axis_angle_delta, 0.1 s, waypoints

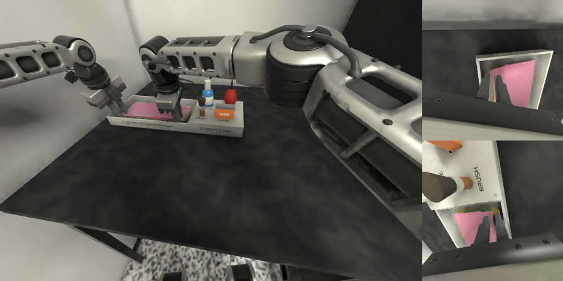R 562 67 841, 25 -6 -97, -94 22 -26, 13. L 611 273 842, 26 -5 -97, 84 -48 25, 13. Base. Head -5 42. Camera 123 -7 1121, 74 -7 -67, -9 -100 0

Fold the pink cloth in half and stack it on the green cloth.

right position: -0.6 0.1 1.1; rotation: -0.99 0.12 0.01 0.3; gripper: 2.1
left position: -0.5 0.1 1.2; rotation: -0.98 -0.17 -0.07 0.4; gripper: 2.1
